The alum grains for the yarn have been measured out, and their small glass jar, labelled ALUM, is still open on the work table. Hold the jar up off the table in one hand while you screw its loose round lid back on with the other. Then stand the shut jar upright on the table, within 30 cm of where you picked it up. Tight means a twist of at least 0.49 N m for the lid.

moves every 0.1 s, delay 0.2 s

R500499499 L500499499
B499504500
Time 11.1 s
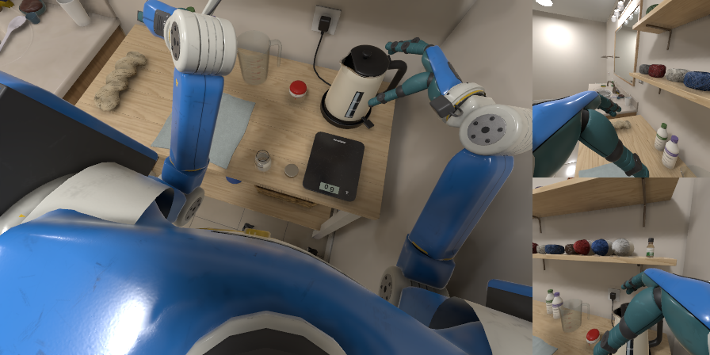C568 R559591344441565547533466588096t515488623i521606624m504606625e568624239 L459581366508567574595518474096t515512623i521394624m504394625e450623288

B497513500
R498498499 B494526499
B491539499
B488550499
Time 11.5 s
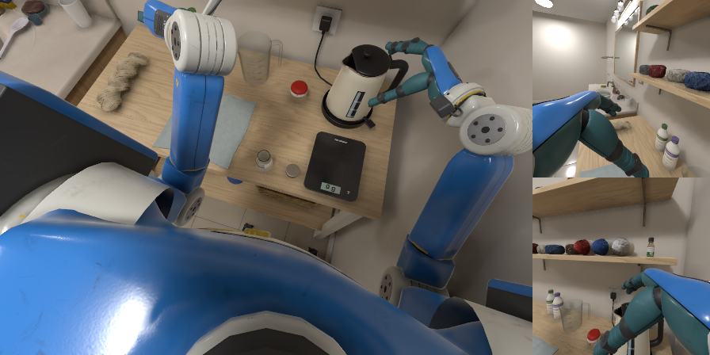C568 R558591344440564547533466588096t515488623i521606624m504606625e566624239 L458580366507567574595519474096t515512623i521394624m504394625e448623289

B486557499
B485562499
B484564499
B484563499
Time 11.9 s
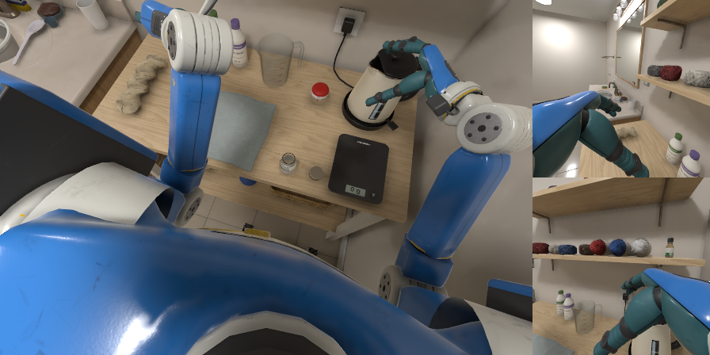C568 R558591344441565547532466588096t515488623i521606624m504606625e567624240 L458581366507567574595518474096t515512623i521394624m504394625e449623288

B486557500
B488550500
B490541500
L505497498 B493530499
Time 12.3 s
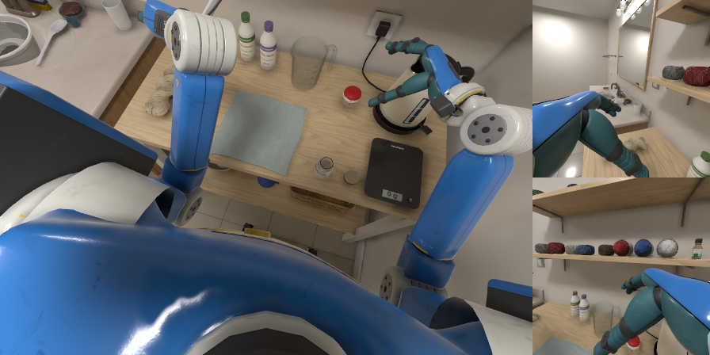C568 R560591344441565547533466588096t515488623i521606624m504606625e570624238 L460581366508567574595517474096t515512623i521394624m504394625e452623288

B496517500
hold
hold
hold
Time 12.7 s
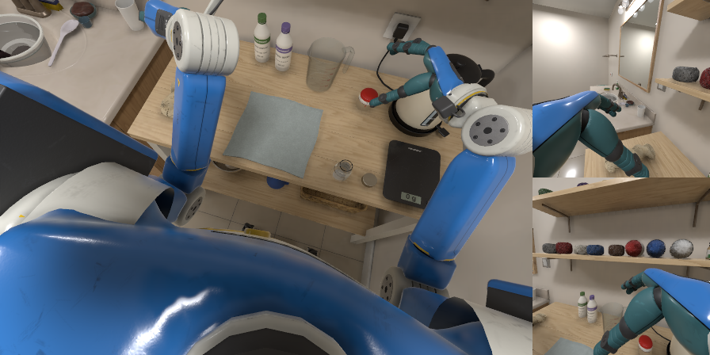C569 R561591343441565547533466588096t515488623i521606624m504606625e571624237 L461581365508567574595517474096t515512623i521394624m504394625e453623288

hold
hold
hold
hold
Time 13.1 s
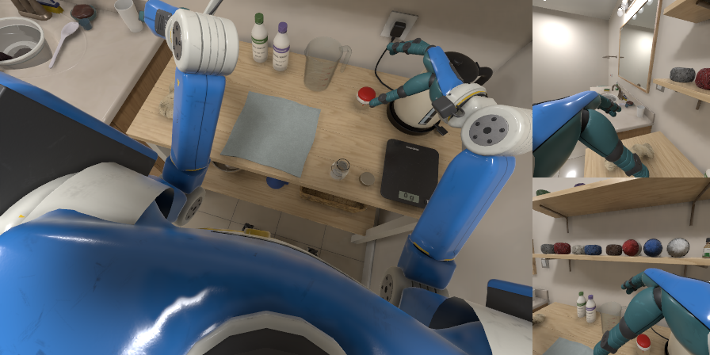C568 R559591344440565547533466588096t515488623i521606624m504606625e567624239 L459581366507567574595518474096t515512623i521394624m504394625e449623288

hold
hold
hold
hold
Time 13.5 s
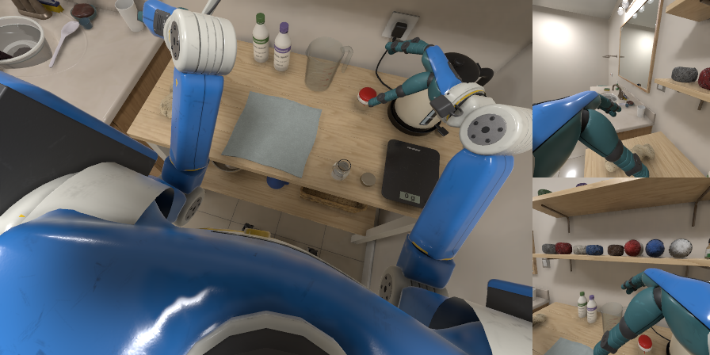C568 R559591344441565547533466588096t515488623i521606624m504606625e568624239 L459581366508567574595518474096t515512623i521394624m504394625e450623288

hold
hold
hold
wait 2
R503503492500499497500t500510501i500490501m500489500e513499490 L510503501t500490501i500510501m500511500
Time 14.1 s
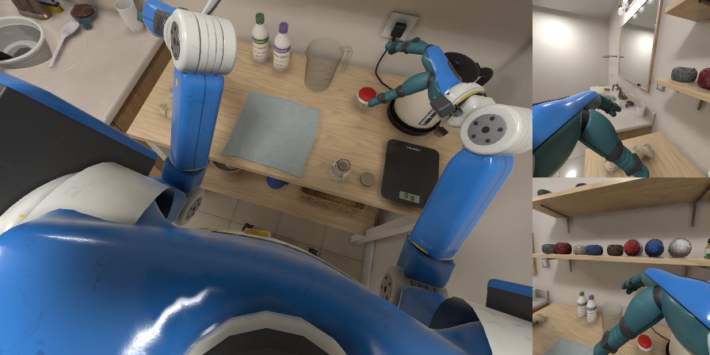C568 R559591344441565547533466588096t515488623i521606624m504606625e568624239 L459581366508567574595518474096t515512623i521394624m504394625e450623288

R506508485500497493500t500512501i500488501m500488500e526498479 L522509501t500489501i500512501m500512500
R510516475500495488500t500513501i500487501m500488500e529497468 L536519493500501500500t500493501i500509501m500512500
R514521469500494485500t500512500i500489500m500488500 L546527481500503499500t500495500i500504500m500505500
R514524466500493484500t500505500i500497500m500498500 L548531473501511497500t500495500i500503500m500501500e497508461
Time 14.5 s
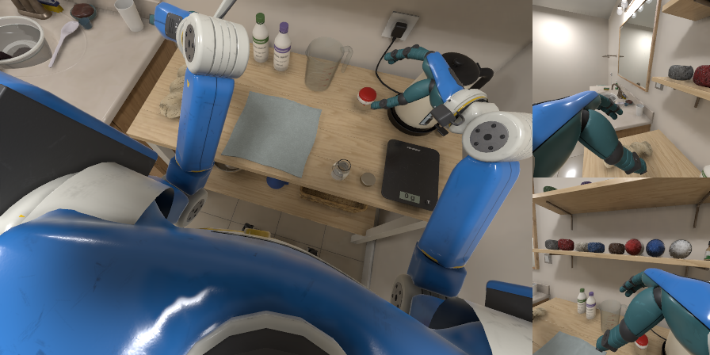C569 R562596337446572545525463589077t515501624i521592626m504594625e576623231 L469586365508567573595518473081t515502624i521406626m504406625e453623285

R513525466501493483500t501519500i500488500m500493500 L546532469501520494500t500481501i500511501m500504500e482508454
R512526467500493483500t500505500i500498500m500498500 L541533469501524492500t500494501i500503500m500503500e468505454
R511527469500493483500t501519498i500488499m500491499 L540535469501525491500t500502500i500498500m500501500e454500468
R511530471500493483500t499494500i500502500m500498500 L540536470501526491500i500495499e448496474
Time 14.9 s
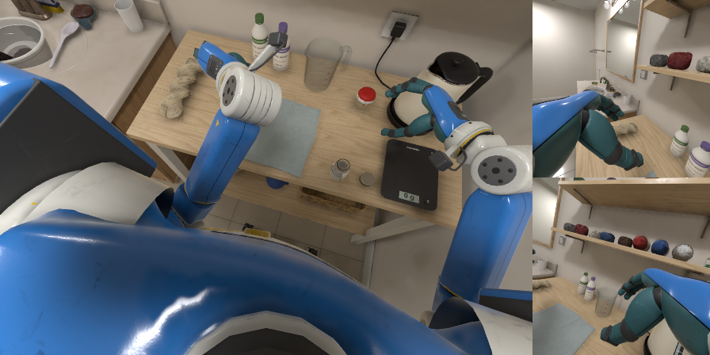C568 R567606326458581541509459591056t516514625i521583626m504587625e581621215 L486598355527565571588513454064t515490625i521413626m504409625e447626270

R510532472500493483500i500503500 L539538470501527492500t500506499e454494470
R510533473499493483500 L539539470501526492500e460491470
R510533474500493483500 L539540470501526492500e461489480
R510535476500493483500 L539540471501526492500e462488492
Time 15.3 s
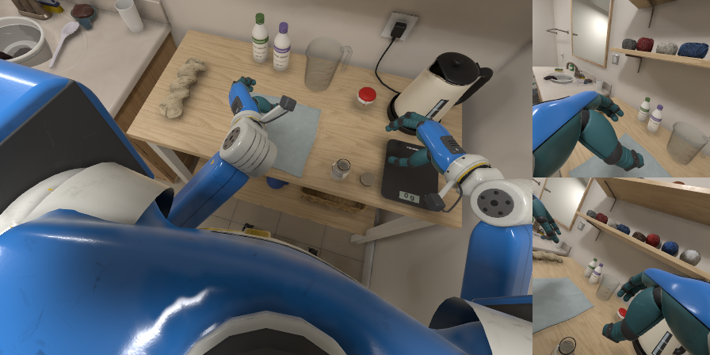C568 R573619315475589538491459591060t515510625i521585626m504585625e584616199 L503613343556560557568505427075t515498625i521408625m504408625e430624258

R508537479500493483500 L537542473501526492500e467489500
R506539482499493483500 L536544475501526492500e473490507
R505541484500493483500 L535547477501526492500e479492512
R504542487500493483500 L533550480501526492500e487495517
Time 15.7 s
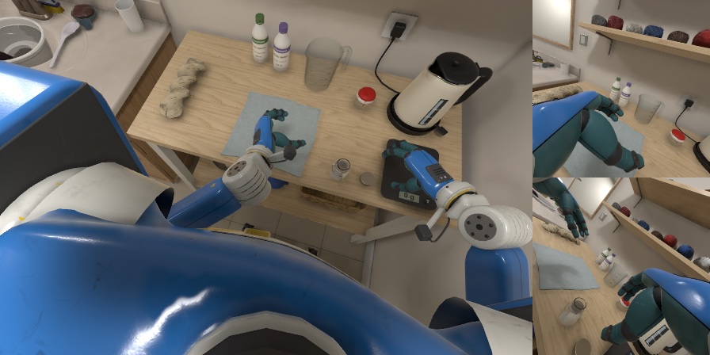C568 R577636306495593536471464589062t515508625i521585626m504585625e585611188 L522632330580551531536501407075t515498624i521408625m504408625e418620257

R503542490500494484500 L530550483501525492500e495499518
R502537494500496489500 L524546488501522493500e501501516
R501529497500498495500 L517538494501517495500e506503512
R501520499 L510528498500510497500e509504504
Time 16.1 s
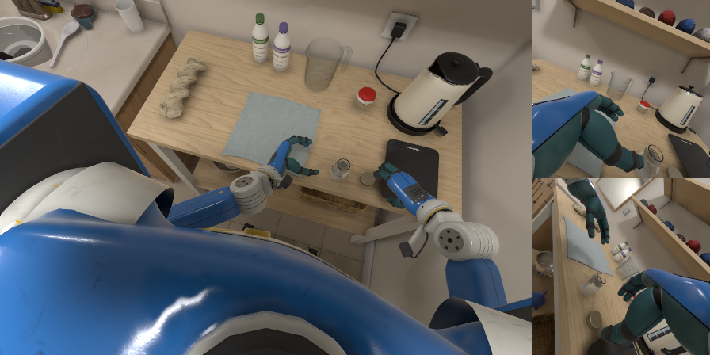C568 R580652302509593536458471586062t515508625i521585626m504585625e584609183 L534651322591542505505500400075t515498624i521408625m504408625e416620262

R500513499 L506519499e510504497
R500505499 L502509500e507503496
R499501499 Le502501499
hold
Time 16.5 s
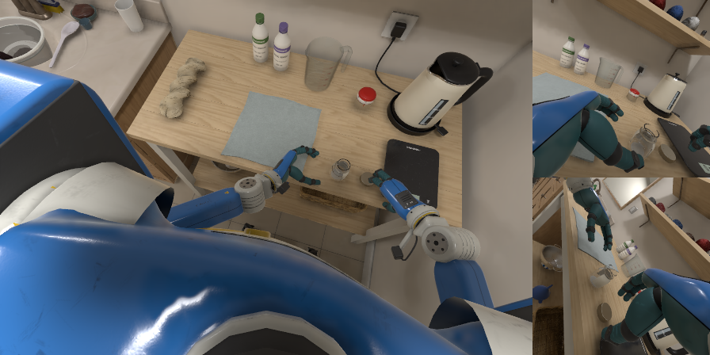C568 R580657302510593536458471586062t515508625i521585626m504585625e584609184 L536658321591541499499500400075t515498624i521408625m504408625e419621262

L499498500
hold
hold
hold
R498497499 L498498499
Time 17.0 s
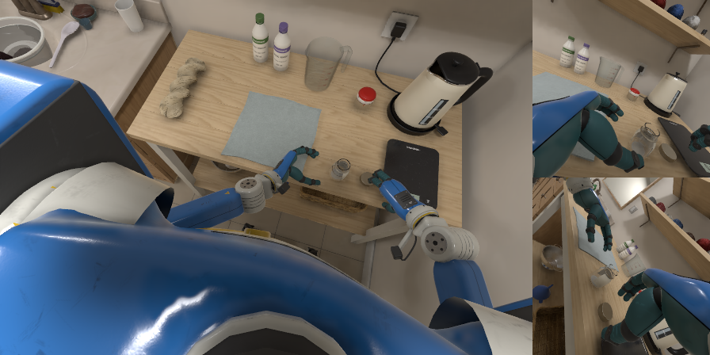C568 R580657302510593536458471586062t515508625i521585626m504585625e584609184 L536658322591541499499500400075t515498624i521408625m504408625e419621262

L498497500
hold
hold
hold
R500500505497500500500 L504502501
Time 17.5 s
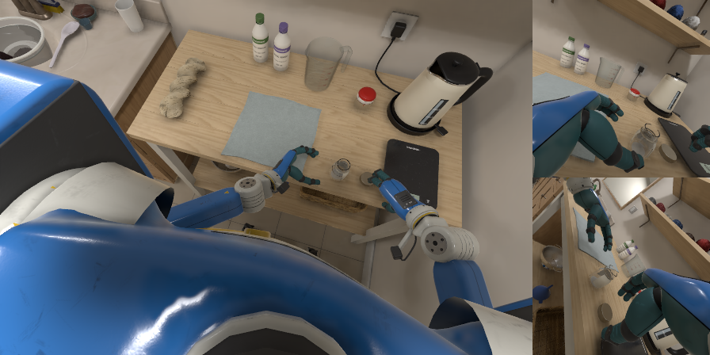C568 R579657302510593536458471586062t515508625i521585626m504585625e584609183 L536657322591541499500500400075t515498624i521408625m504408625e419621263

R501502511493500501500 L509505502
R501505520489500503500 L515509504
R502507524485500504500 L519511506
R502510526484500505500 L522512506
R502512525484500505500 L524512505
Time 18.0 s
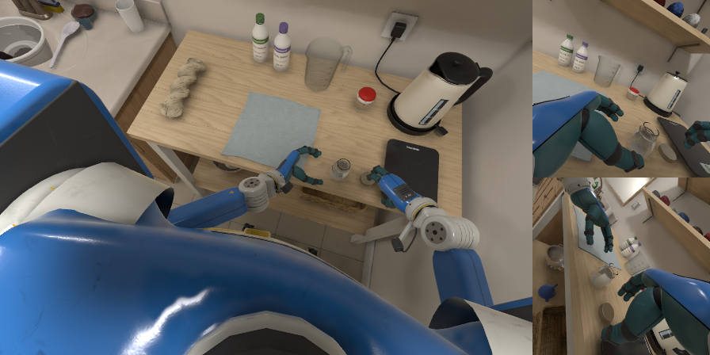C568 R580658307507596526459479589062t515508625i521585626m504585625e587614195 L540660323591540499499500400075t515498624i521408625m504408625e425623263

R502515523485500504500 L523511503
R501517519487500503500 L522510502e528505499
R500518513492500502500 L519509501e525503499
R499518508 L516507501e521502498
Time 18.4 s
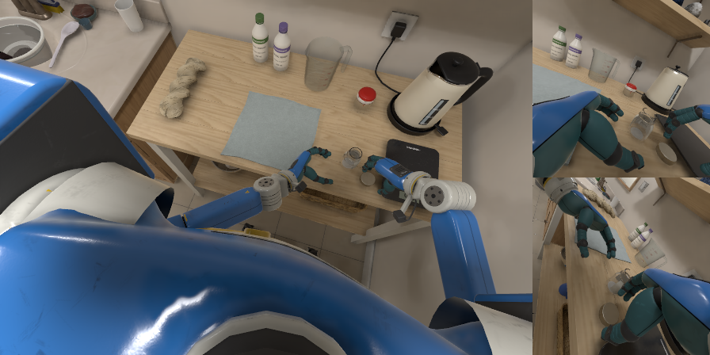C568 R580664316501600505459496591062t515508625i521585626m504585625e591616212 L549665325591541499499500400075t515498624i521408625m504408625e436625262

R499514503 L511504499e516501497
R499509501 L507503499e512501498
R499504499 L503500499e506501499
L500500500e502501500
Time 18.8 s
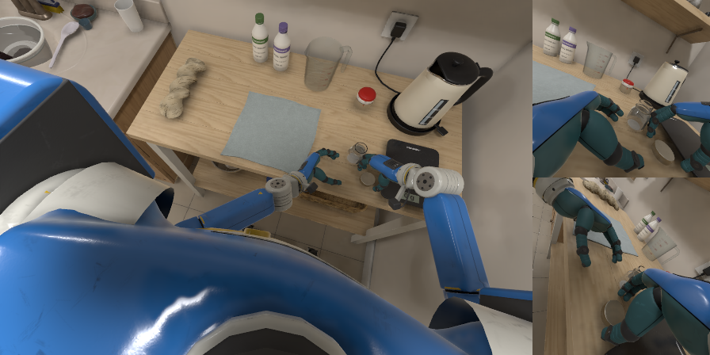C568 R581672319500600500459500591062t515508625i521585626m504585625e590617216 L556668325591541499499500400075t515498624i521408625m504408625e443626261

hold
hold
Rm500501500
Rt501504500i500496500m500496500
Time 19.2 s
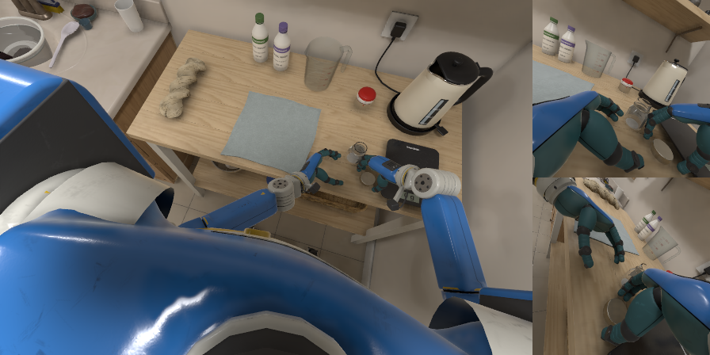C568 R581672319500600500459500591062t515508625i521585626m504585625e590617216 L556669325591541499499500400075t515498624i521408625m504408625e444626261

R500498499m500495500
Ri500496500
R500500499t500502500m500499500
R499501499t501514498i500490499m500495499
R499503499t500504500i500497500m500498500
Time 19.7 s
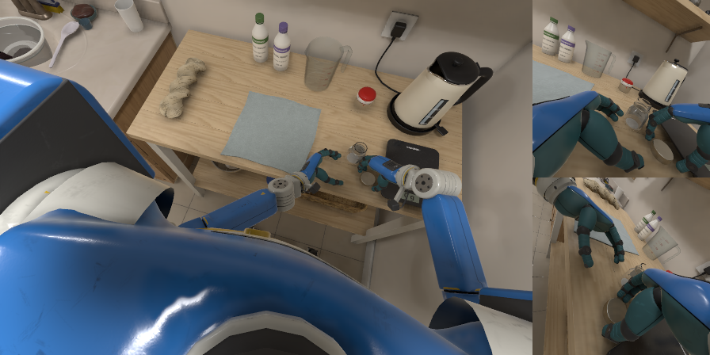C568 R581672319500600500459500591054t515512625i521581626m504581625e590617216 L556669325591541499499500400075t515498624i521408625m504408625e444626261

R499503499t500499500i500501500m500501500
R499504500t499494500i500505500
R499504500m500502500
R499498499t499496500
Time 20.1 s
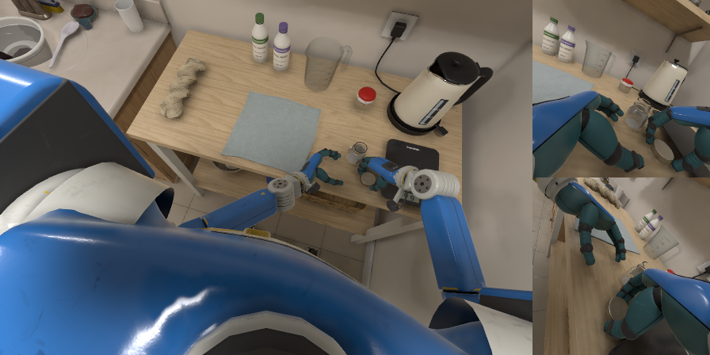C568 R581674319500600500459500591049t516516624i521580625m504580625e590617216 L556669325591541499499500400075t515498624i521408625m504408625e444626261

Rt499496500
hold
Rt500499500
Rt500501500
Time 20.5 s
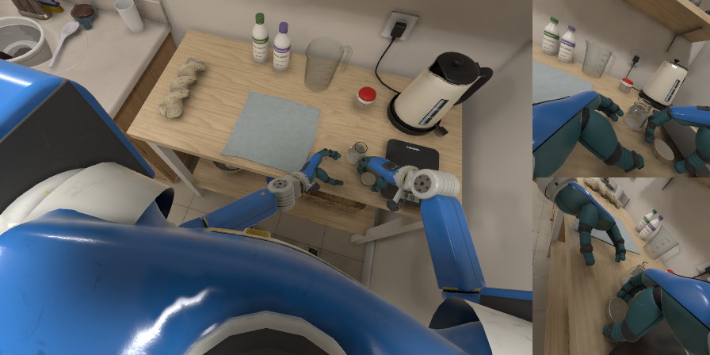C568 R581674318500600500459500591054t515512624i521581625m504580625e590617216 L556669325591541499500500400075t515498624i521408625m504408625e444626261

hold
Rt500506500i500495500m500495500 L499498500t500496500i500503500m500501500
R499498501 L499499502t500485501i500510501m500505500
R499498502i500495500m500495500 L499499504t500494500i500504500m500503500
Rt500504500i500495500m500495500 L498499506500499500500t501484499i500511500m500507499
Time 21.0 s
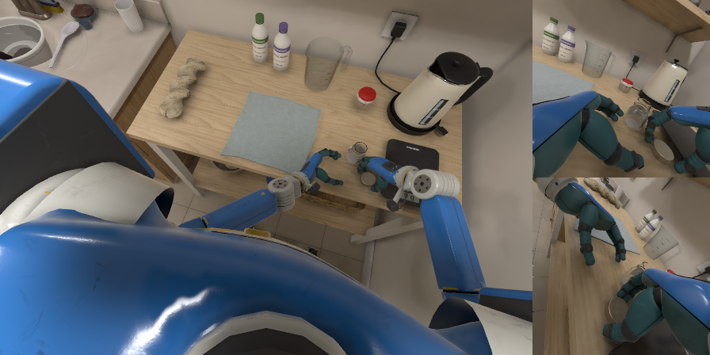C568 R581674319500600500459500591046t515516624i521577625m504577625e590617216 L556668325591541499499500400068t515494625i521411626m504410625e444626261

Rt500504500i500495500m500495500 L497498507t500507499i500496499m500499500
Rt500499500i500495500m500495500 L497497508500499500500i500495500
Rt501508499i500496499m500498499 L497497510500499500500
Rt502525495i499487497m500494498 L498498511
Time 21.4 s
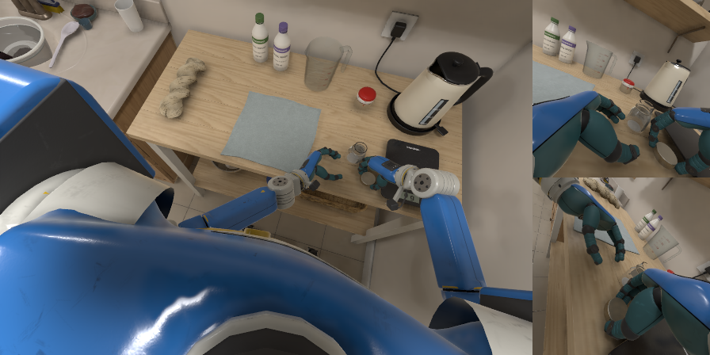C568 R581673319500600500459500591041t515517624i521573625m504573626e590617217 L556668328591541500501500400063t515491624i521413625m504412625e444626263

Rt504540487i499478493m500490496 L497499511500499500500t500501500
Rt504539486i499477493m500488496 L498498511
R499495498t503530491i500481495m500490497 L498498511500498500500
R500488496500500499500t502527492i500482495 L498498512
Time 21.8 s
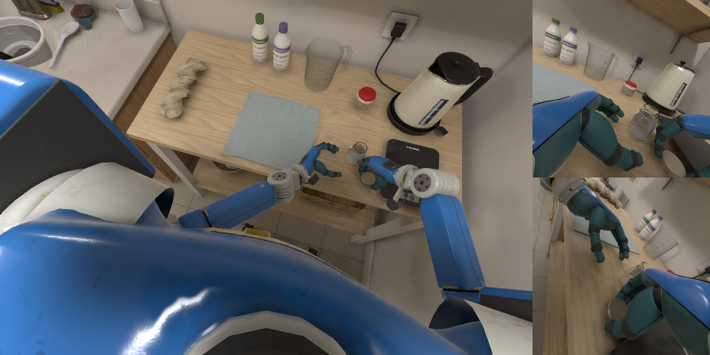C568 R581674319500600500459500591037t515521624i521573625m504573625e590617216 L555668333591541501502499400070t515496624i521411626m504411625e444626266

R502476494 L501498511501498500500
R502463492 L505498510
R502456493500492500500 L511499507500498500500
R500456495500477500500t502530491i499481495m501490497 L514499504
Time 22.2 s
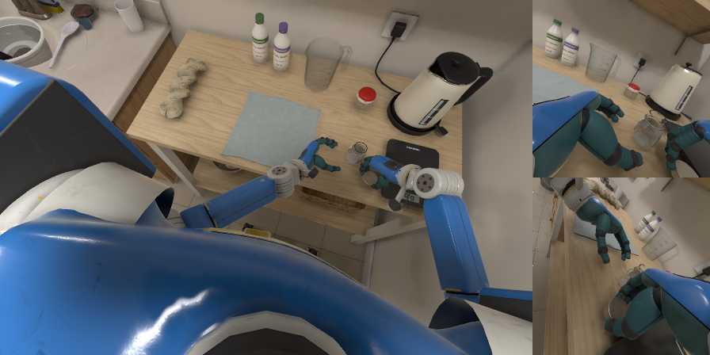C568 R582668318501600500459500591037t515520624i522572625m503573625e592616214 L556668337591541504504500400070t515496624i521411626m504411625e447626268

R499459498500463500500t503534488i499479493m501488496e537477524 L517500502
R497461501499456500500t504537486i499476492m501487495e534477534 L518500502
R494461504499454501500t504539485i498475492m501486495e528477543 L518500501e521498501
R491461507499454501500e522477550 L516499501e518498503
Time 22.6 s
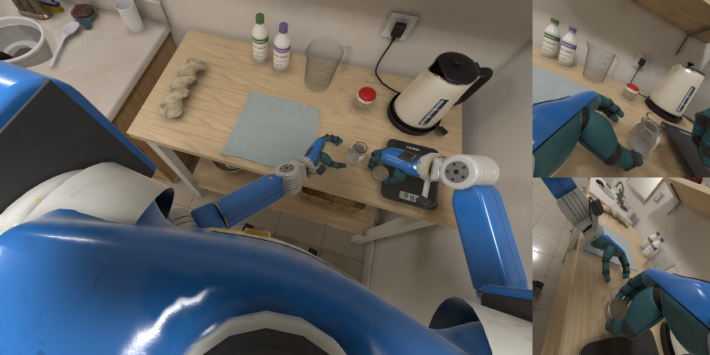C568 R581649316501600501426500567037t515521624i522572625m504573625e605608221 L562668339591541505505500400070t515496624i521411626m504411625e454626269

R488465509500457500500 L514499500e516497505
R486471511500461500500 L512499500e513498506
R487479511500469500500 L510499500e510498505
R489486509499478500500 L507499500e507499505
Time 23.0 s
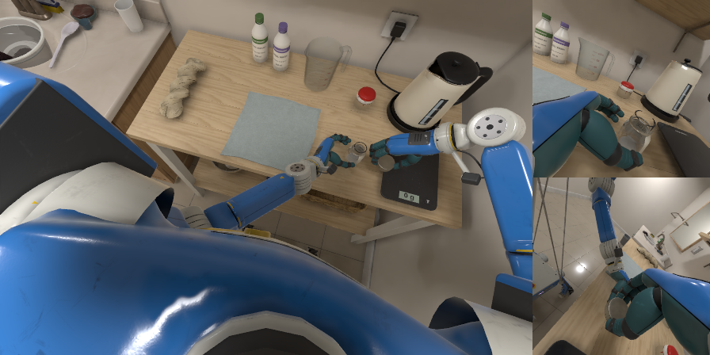C568 R578638319501600501402500521037t515521624i521572625m504573625e611600239 L568669339591541505505500400070t515496624i521411626m504411625e460625270

R493492505499487500500 L504499500e504499505
R496495502t503532489i500479494m500488496 Le502500503
Rt503527492i500483496m500490497 Le501500501
Le500500501
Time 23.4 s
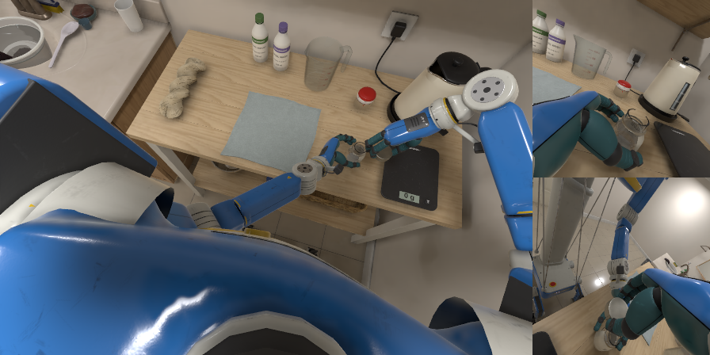C568 R575633322500600500400500493037t515521624i521572625m504573625e611597248 L571669340591541505505500400070t515496624i521411626m504411625e462625271

Le500500501
Le501500501
Le501500500
Lt500494500i500504500m500505500
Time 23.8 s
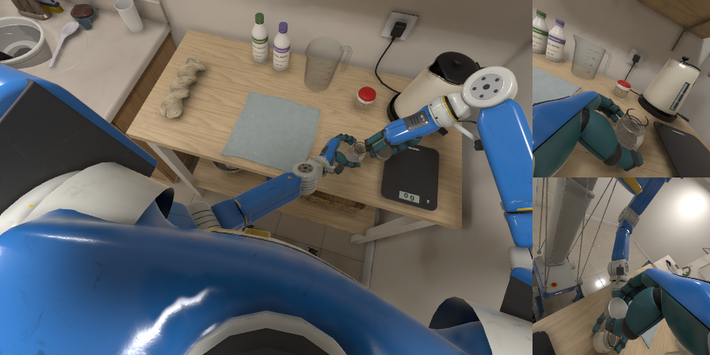C568 R575633322500600500400500493037t515521624i521573625m504573625e611597249 L571669340591541505505500400070t515496624i521411626m504411625e462625271

hold
Li500504500m500505500
Lt500495500i500504500m500505500
Lt500495500i500504500m500505500
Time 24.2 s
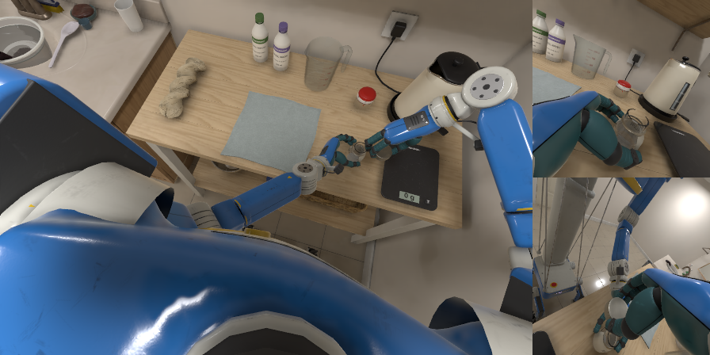C568 R575633322500600500400500494037t515521624i521573625m504573625e611597248 L571669340591541505505500400061t515491624i521414626m504415625e462625271

Lt500501500i500504500m500505500
Lt500502500i500505500m500505500
Li500505500m500505500
Li500505500m500505500
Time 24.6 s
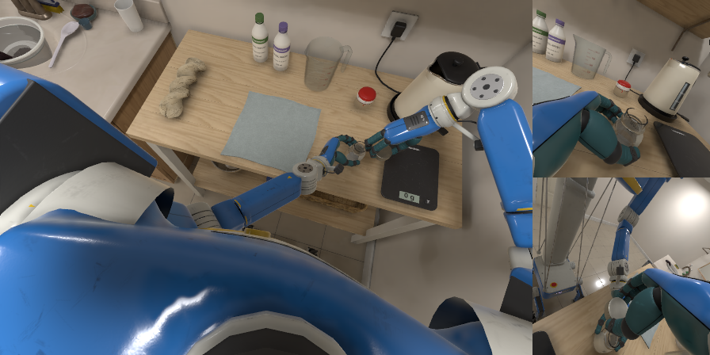C568 R575633322500600500400500494037t515521624i521573625m504573625e611597248 L571669340591541505505500400054t515489624i521419626m504421625e462625271

Li500505500m500499500
Li500506500m500498500
Lt500498500i500502500m500501500
Lt501481498i500510498m500508498
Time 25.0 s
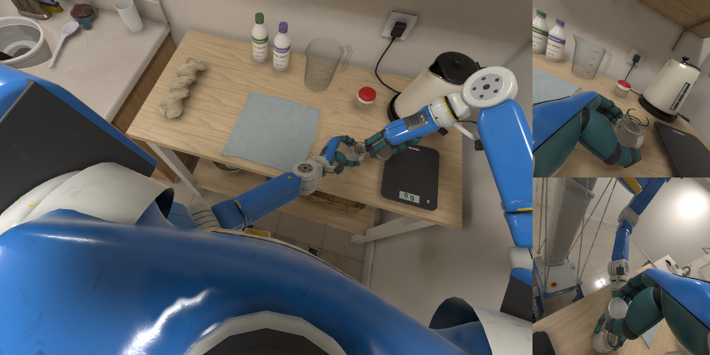C568 R575633322500600500400500494037t515521624i521573625m504573625e611597248 L571669340591541505505500400052t515491624i521424626m504423626e462625271

Lt502465494i499520495m500513497
Lt504455487i499527491m500515495
Li499527491
Lt504456486i499530490m501516495
hold
